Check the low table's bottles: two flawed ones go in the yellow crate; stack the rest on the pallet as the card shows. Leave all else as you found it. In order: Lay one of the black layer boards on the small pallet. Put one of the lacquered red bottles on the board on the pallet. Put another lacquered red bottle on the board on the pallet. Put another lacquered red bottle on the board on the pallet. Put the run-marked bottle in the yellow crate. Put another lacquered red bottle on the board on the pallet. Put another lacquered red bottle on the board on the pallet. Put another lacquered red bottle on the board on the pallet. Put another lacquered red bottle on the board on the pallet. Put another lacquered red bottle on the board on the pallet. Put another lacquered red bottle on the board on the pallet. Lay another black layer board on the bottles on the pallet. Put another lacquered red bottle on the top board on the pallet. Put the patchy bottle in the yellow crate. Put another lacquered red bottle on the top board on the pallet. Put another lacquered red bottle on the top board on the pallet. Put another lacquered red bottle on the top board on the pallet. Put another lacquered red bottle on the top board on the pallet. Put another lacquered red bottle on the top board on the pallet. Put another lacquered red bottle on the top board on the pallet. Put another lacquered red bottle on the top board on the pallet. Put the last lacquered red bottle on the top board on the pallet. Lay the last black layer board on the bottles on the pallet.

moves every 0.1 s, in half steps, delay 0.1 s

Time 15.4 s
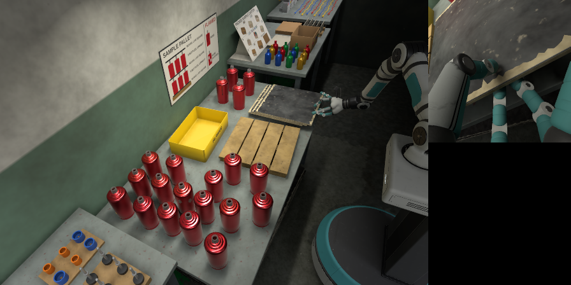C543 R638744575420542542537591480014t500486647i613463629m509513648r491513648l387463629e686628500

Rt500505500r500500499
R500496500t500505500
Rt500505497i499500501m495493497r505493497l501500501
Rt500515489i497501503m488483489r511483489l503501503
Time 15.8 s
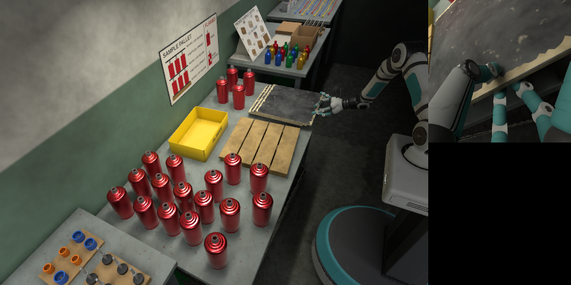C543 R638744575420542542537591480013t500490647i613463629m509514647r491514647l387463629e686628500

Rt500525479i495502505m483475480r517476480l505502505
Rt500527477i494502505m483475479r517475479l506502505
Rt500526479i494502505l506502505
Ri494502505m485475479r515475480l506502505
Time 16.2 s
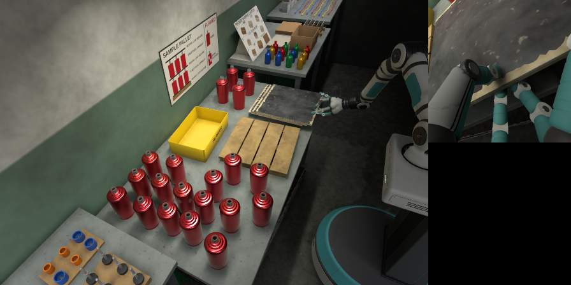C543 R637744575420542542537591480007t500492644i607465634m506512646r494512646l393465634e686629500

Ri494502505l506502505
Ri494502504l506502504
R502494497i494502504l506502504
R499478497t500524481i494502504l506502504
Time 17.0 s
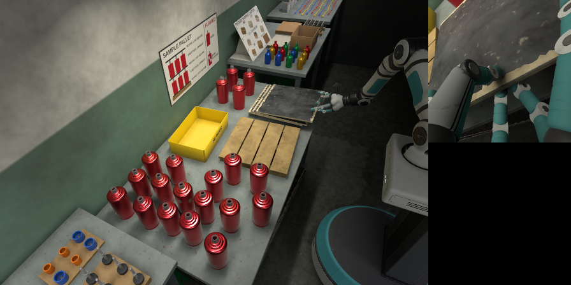C543 R637736576421545542539590479006t500492644i594469643m506511646r494511646l406469643e685619495

R491432504
R487430506498500496500
R483428508495500492500m487475480r514476480
R480424509495500492500
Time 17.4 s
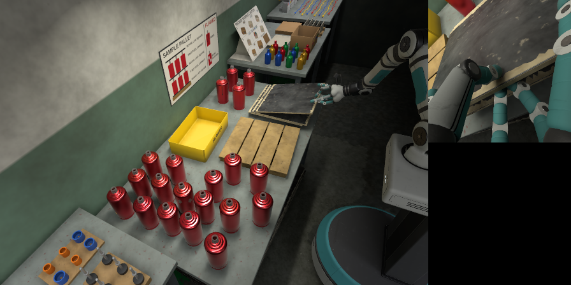C543 R634722577423549541543587477005t500491645i594470644m505510646r494510645l406470644e682609488

R476424511497500493500
R473426513496500491500t500526479m487477481r513477482
R469426516496500491500
R465426518496500491500
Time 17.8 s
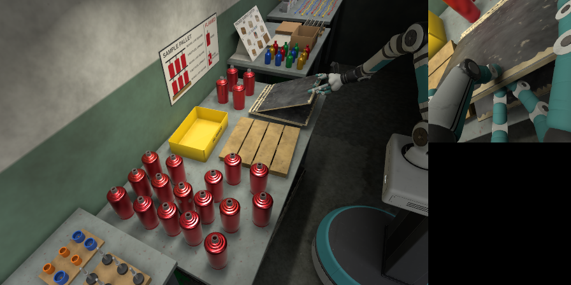C543 R629707580426555539549583474005t500490645i594470644m506509645r494509645l406470644e678601481

R462428519494500491500
R459430519495500490500t500528478m488479483r512479483
R457432520495500490500
R453434522496500491500
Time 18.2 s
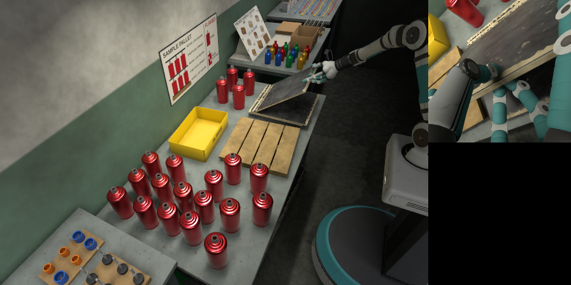C543 R620692584431562537555578471004t500489646i594470644m506508645r494508645l406470644e674597477

R452438524495500490500t500529476r512480484
R451440525495500490500
R448444526495500490500
R446448525495500490500
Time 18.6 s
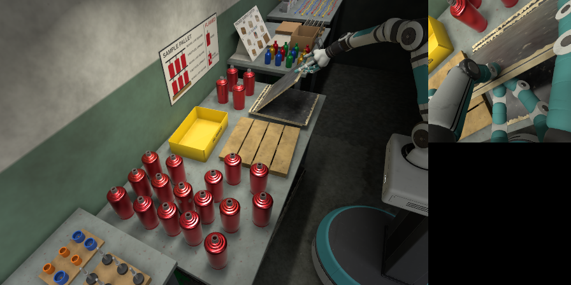C543 R609680590437570533562572467004t500489646i594470644m506508645r494508645l406470644e669599477

R446450525493500488500t500530475m489480484r511481485
R449450524493500488500
R452448524495500490500
R462442519496502491500
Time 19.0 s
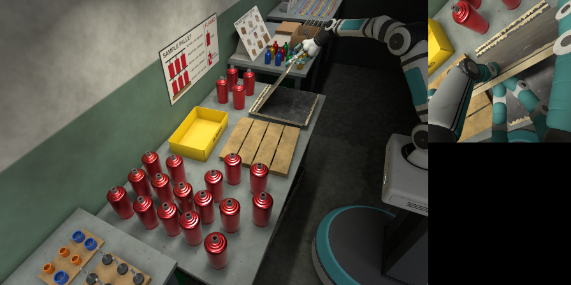C543 R598671596445578528569562463005t500488646i594470644m506508645r494508645l406470644e662606483

R475436513498502492500t500532474m490480485r510480485
R487432506499500494500
R494434501499500497500
R498442499499500497500
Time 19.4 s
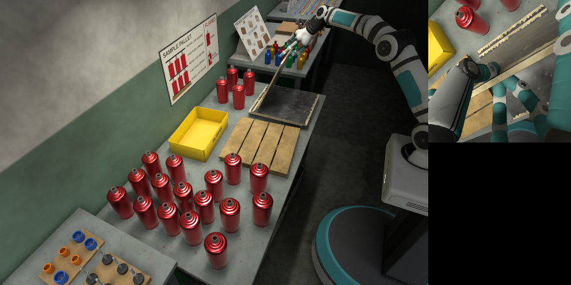C543 R593659599451583526573556461005t500488646i594470644m506508645r494508645l406470644e658612487

R501454498
R499470497500500500500t500532473m491479485r509480485
hold
hold
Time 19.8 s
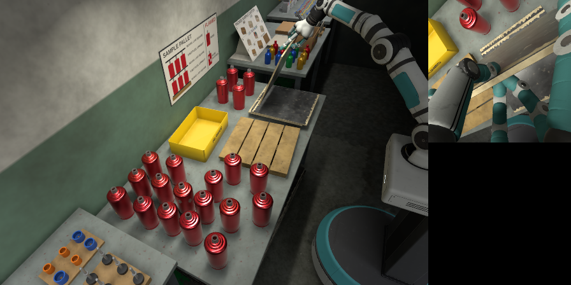C543 R593652599453585525575553460005t500488646i594470644m506508645r494508645l406470644e657616489

hold
hold
Rt500532472m492479485r508480486
R502492497
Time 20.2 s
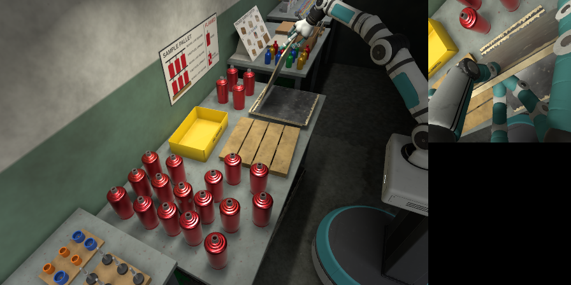C543 R593652599453585525575553460005t500488646i594470644m506508645r494508645l406470644e657616488

R502490497
hold
hold
Rt500533472m493479486r507479486
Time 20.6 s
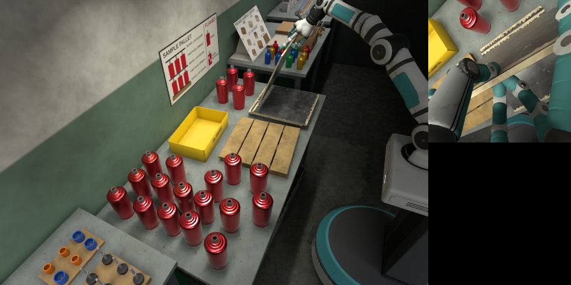C543 R593652599453585525575553460005t500488646i594470644m506508645r494508645l406470644e657616488

hold
R495494490501498503500
R485496471
R472498451502498501500
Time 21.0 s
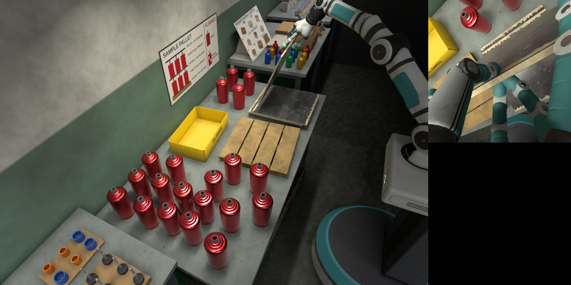C543 R591652597453585524575553461005t500488646i594470644m506508645r494508645l406470644e657613487

R462498433502498501500m494479486r505479486
R456500424501498503500
R455502422501498503500
R455504422501498503500
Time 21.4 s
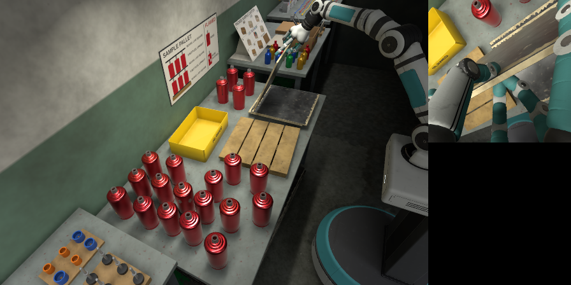C543 R582654582453585524576553462005t500488646i594470644m506508645r494508645l406470644e656601475

R455502422
R452500422501498503500t500533471m495479487r504480487
R452500422
R455502422501498503500
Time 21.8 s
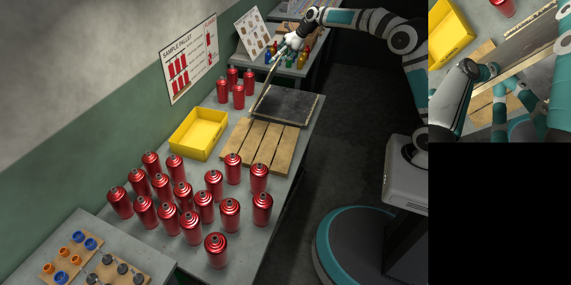C543 R571656565452585523576553462005t500488646i594470644m506508645r494508645l406470644e655593464

R455502422
R455502422501498503500
R454502423
R456500424502498504500t500533470m496479487
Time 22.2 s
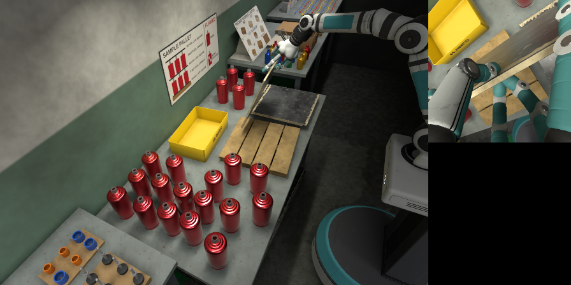C543 R561657549452584523576554463005t500488646i594470644m506508645r494508645l406470644e654589455

R456502424m497479487r503480488
R454502423501498503500
R454502423
R456502424501498503500
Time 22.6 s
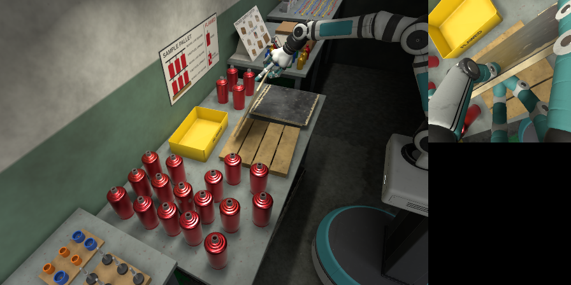C543 R549659530451584523576554464005t500488646i594470644m506508645r494508645l406470644e652586448

R456502424
R459500431501498503500
R467504441501496503500t500534469m498479488r502480488
R477510457501494503500
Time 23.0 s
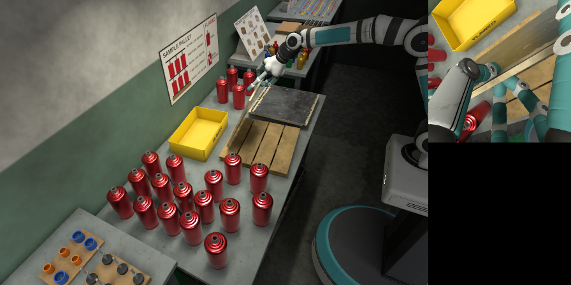C543 R540661516451584522577554466005t500488646i594470644m506508645r494508645l406470644e651585443

R489522476
R498534489501498506500r501480489
R505542496
R517538496502500508500
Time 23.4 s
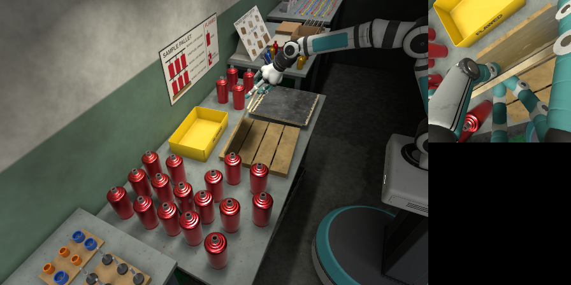C543 R539670514449583521577555467005t500489646i594470644m506508645r494508645l406470644e649586443

R530530490506500513500
R541522484508500517500
R546522480507500519500m499479489r500480489
R545522481506500516500
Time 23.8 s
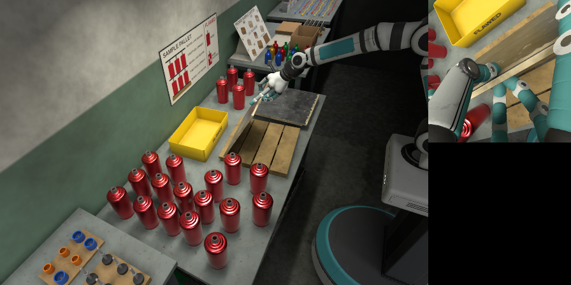C543 R546675511441577524571564470005t500489646i594470644m506508645r494508645l406470644e655582440

R541524484506500513500
R537524486505500510500
R535522486504500509500
R532520487
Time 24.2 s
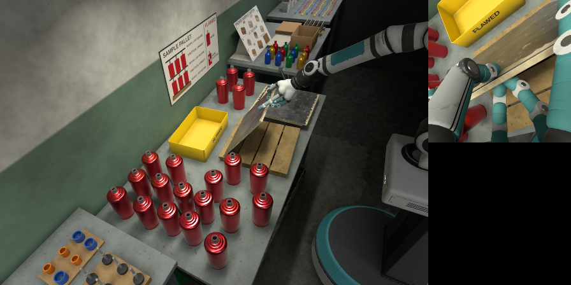C543 R555682507436572527566570472005t500489645i594470644m506508646r494508645l406470644e660580437

R528518489501500506500
R525516490503500507500
R525516490503500507500
R523516491
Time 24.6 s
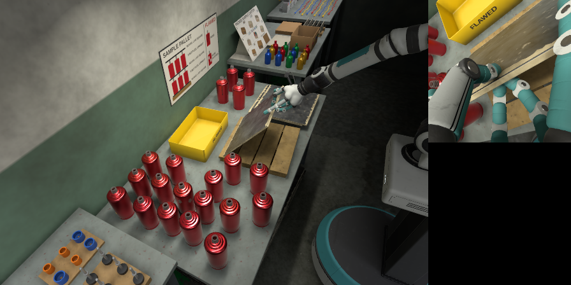C543 R560686505433569528564572473005t500490645i594470644m506508646r494508645l406470644e662580436

R524518489502500504500
R526522488501500506500
R528524489501500506500
R529530488501500506500
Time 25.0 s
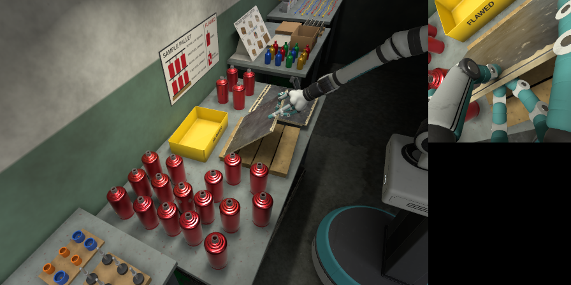C543 R565692503431567529561574474005t500490645i594470644m506508646r494509645l406470644e663579436

R535538486504500505500
R538548484504498505500
R541554484501498506500
R540560485501500506500
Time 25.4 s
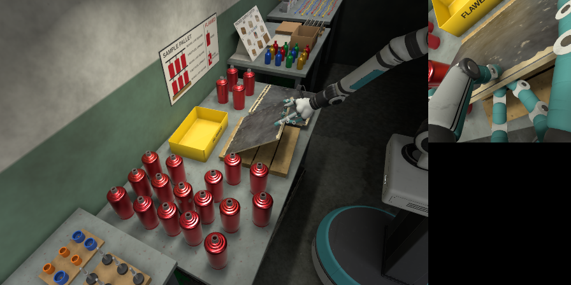C543 R572702500429564529559577475005t500491644i594470644m506509646r493509646l406470644e661580439

R537562486504500505500m499477487
R532564487504500505500
R525564490501500506500m498476486r501477488
R519566493501500506500
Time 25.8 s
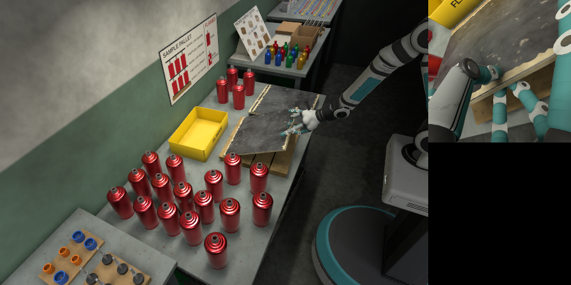C543 R579716497427561531556579476005t500492643i594470644m506510647r493510646l406470644e654585448

R510566495502500504500
R507564497502500504500
R504560498501500506500t500529474m497474484r502476485
R504556498
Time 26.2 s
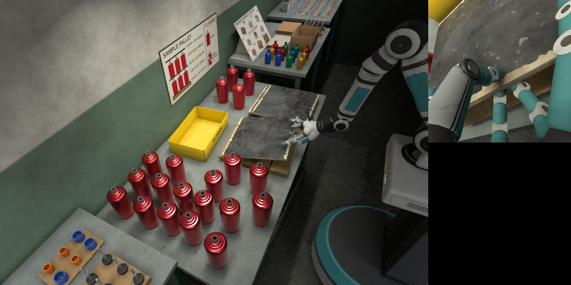C543 R580730497425558531554581478006t500494642i594470644m506511647r493511647l406470644e644595459

R504548498t500527476r503475485
R503540499
R502532501
R503522499500500500500t500526477m496472482r504473483
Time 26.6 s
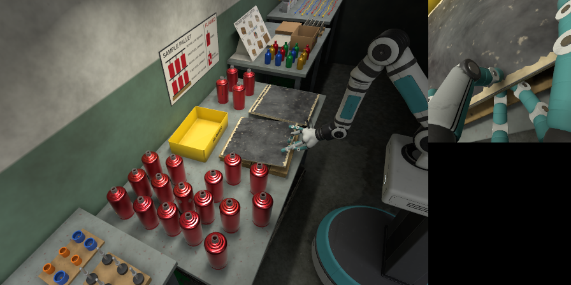C543 R580741497424557532553582478007t500495641i594470644m507513648r493513648l406470644e638603466

R503508499
Rt500525479
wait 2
Rt500524480m495471481r505472483
hold
R502500501
Rm494471480r506472481
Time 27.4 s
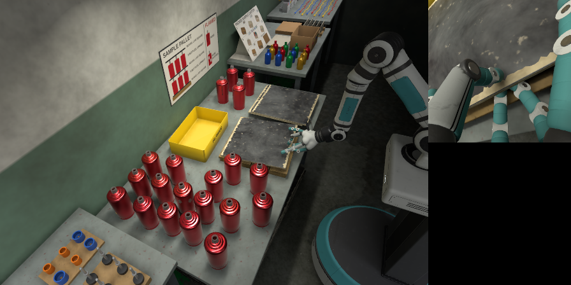C543 R580742497424557532553582478007t500495641i594470644m507513648r493513648l406470644e637605467

Rt500523481
R503498499
hold
Rt500519486m493476484r508477485
R503498499t500507495m497491495r503491495
Rt500499500m501500500r499500500
R506498499m501500500r499500500
R507498497t500499500m501500500r499500500
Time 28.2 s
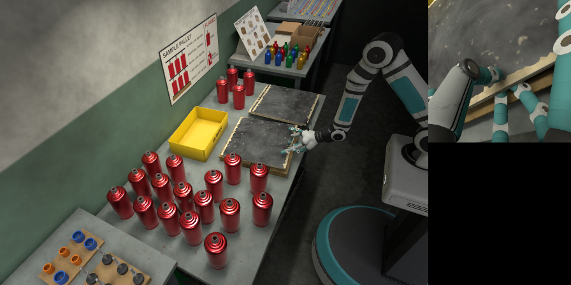C543 R580742497424557532553582478010t500493642i594470644m507515648r492514648l406470644e637605467

R512498496499500497500m501500499r499500499
R520498491498500496500t500498500m502501499r498502499
R525498490498500496500t500491501i505498497m505505498r495505498l495498497
R525498490499500494500t500487503i510497493m506504498r495504498l490497493
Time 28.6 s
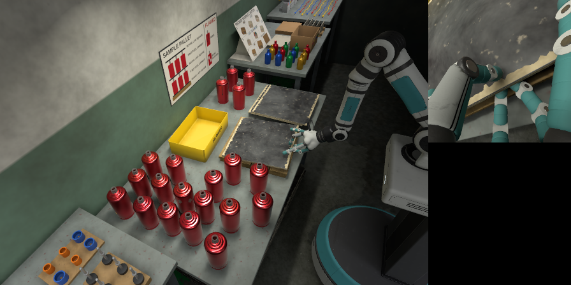C543 R584742496426559531555581477015t500490642i594469643m509516647r490516647l406469643e639604467

R523498491499500494500t500488504i511497493m506504499r495503499l489497493
R524496489497500493500t500494503i510497493l490497493
R524488489495500492500t500499502i510497492m502500500l490497492
R525478490495500490500i506498495m499498500r501499500l494498495
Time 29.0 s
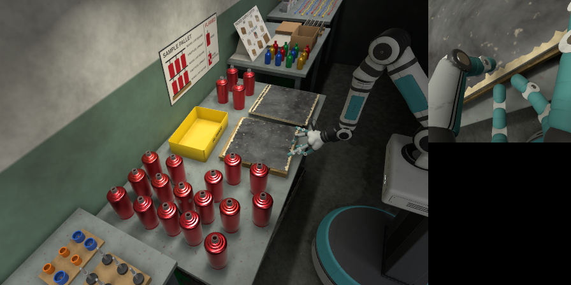C543 R589741493429564529559576475030t500479646i608465633m514519646r486519646l392465633e642600465

R519456493494500484500i504498496m498498500r502498500l496498496
R512432496491500480500i504498496l496498496
R508420495489500476500
R507424497491500477500t500499500
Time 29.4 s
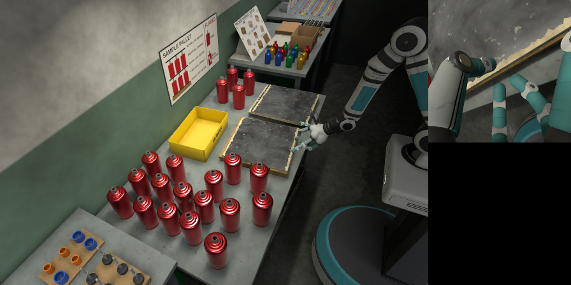C543 R592729492438575525569567471026t500480647i611464631m513518646r487517646l389464631e654586451

R503442499493500481500
R503462502496500488500
R503482502
hold
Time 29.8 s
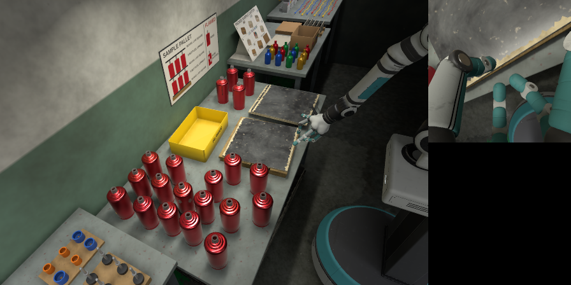C543 R593720492446581523574559469026t500479647i612463630m513517646r488517646l388463630e661581441

R500498500
hold
hold
R476488497508484503500t500498500m501501500r499502500
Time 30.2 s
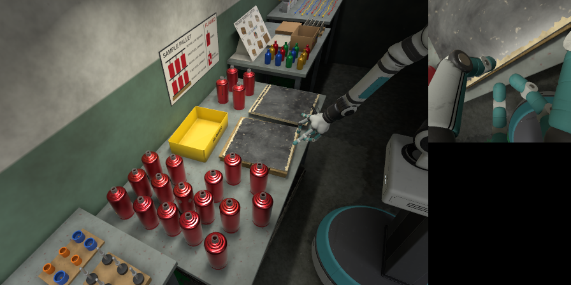C543 R593720492446581523574559469026t500479647i612463630m513517646r488517646l388463630e661581441

R448478493517464504500t500495500m503504500r497505500
R426468486525448506500t500491500m505507500r495507500
R414462479528438508500t500490500m506509500r493509500
R411458469531434510500t500489500m507510500r493509500
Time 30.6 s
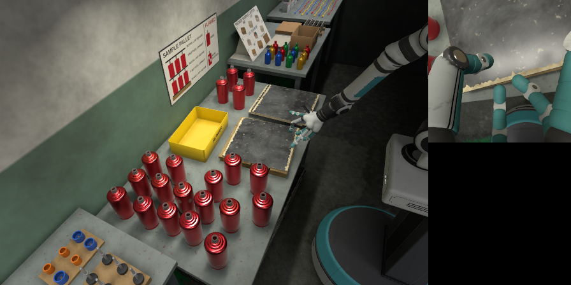C543 R577714489436575515577564507041t500471647i612463630m517523646r483523646l388463630e658582441

R414458464531434510500t500489500m507510500r493510500
R418458457533434511500t500489500m507510501r493510501
R424460452533432511500t500488500m507510501r493510501
R430462446533432511500t500488500m507510500r493510500
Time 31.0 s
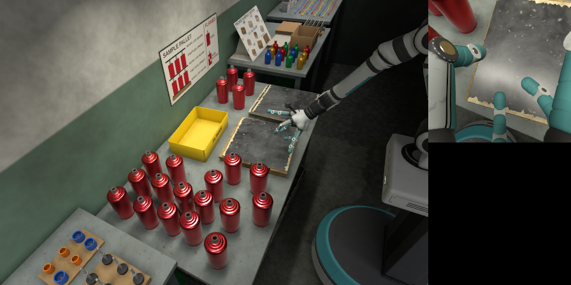C543 R557704477427568496551559562073t500455647i612463630m526536647r474536647l388463630e654583441

R437464443533434511500t500488500m507510500r493510500
R443464440533434511500t500489500m507510500r493510500
R449466439532434513500t500489500m507510500r493510500
R454470438532434513500t500489500m507510500r493510500
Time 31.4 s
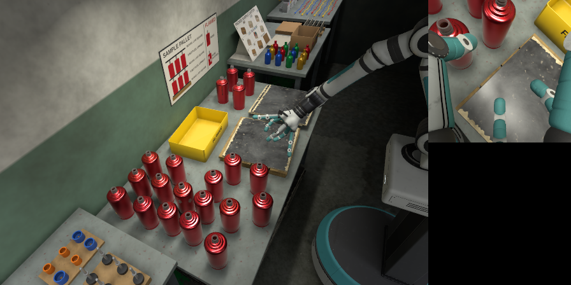C543 R544697463428565476508542591101t500441647i612463630m534547647r466547647l388463630e650584440

R463474436532434513500t500489500m507510500r493510500
R469476437532434513500t500489500m507509500r493510500
R473478438532434513500t500489500m507509500r493510500
R479480439532434513500t500489500m507509500r493509500
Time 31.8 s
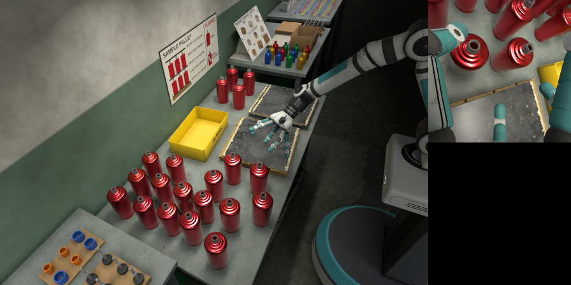C543 R537693449439567459458517589129t500427647i612463630m542558647r458559647l388463630e646586438

R486482444529438514500t500489500m507510500r493509500
R492486457522450509500t500489500m507510499r493509499
R497490472515464507500t500490499m506508499r494508499
R499494487507482504500t500494500
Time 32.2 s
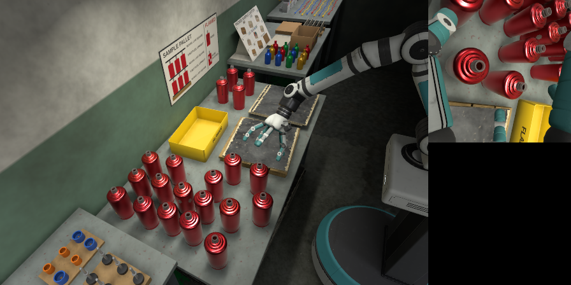C543 R536691440449571451430500572156t500414647i612463630m550570647r450569646l388463630e643587437

Rt500498500m502502500r498502500
R503498499500500500500
hold
R502502501t500504500i501500499m499498500r502498500l499500499
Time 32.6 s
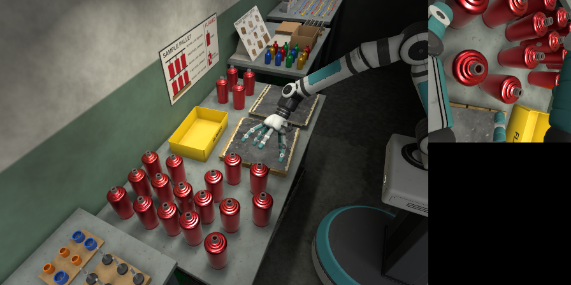C543 R535691440450571450430500571158t500413647i612463630m551571647r449571646l388463630e643587437

R501520503t500507500m497495500r504495500
R501544503t500510500m495493500r505493500
R499570502t500510500m494492500r506492500
R497584501t500508500m494492500r506492500
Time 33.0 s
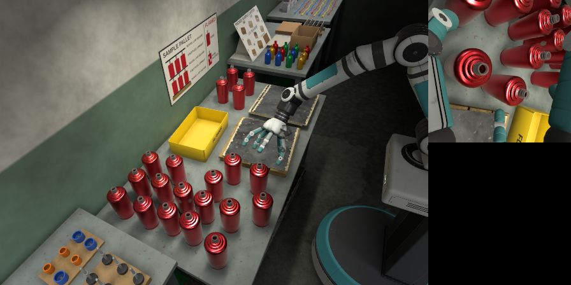C543 R535700440450571450430500571140t500423647i611464631m547564647r454563647l389464631e638590439

R499588502t500505500m493491500r506491500
R502584501t500504500m493491500r507491500
R502576501t500505500m493491500r507491500
R502566501t500506500m493491500r507491500
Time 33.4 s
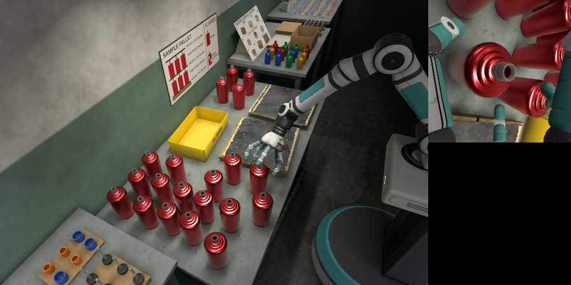C543 R534720440450571450430500571115t500431647i611464631m538552647r463552647l389464631e628598444

R502552501t500507500m493491500r507490500
R504538500t500508500m493490500r507490500
R503520499t500508500m493490500r507490500
R502506501t500509500m493490500r507490500
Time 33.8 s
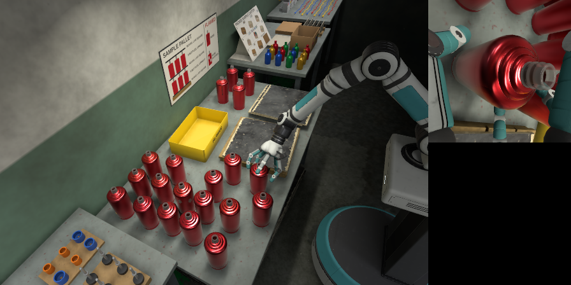C543 R534728440450571450430500571092t500440647i611464631m530542647r471540647l389464631e624603445

R502502501t500508500m501501500r507490500
Rt500509500r503496500
R504500500t500510500
Rt500511500
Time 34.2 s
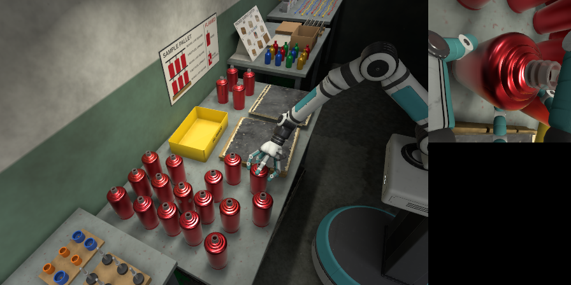C543 R534728441450571451430500571083t500449647i611464631m531543647r475536647l389464631e623604446

R503498499t500501499m499499499r501498499
Rt500512496i500500499m492489497r507488496l500500499
Rt500524491i498501502m485479494r514477491l502501502
Rt500534486i495502504m481474491r519472487l505502504
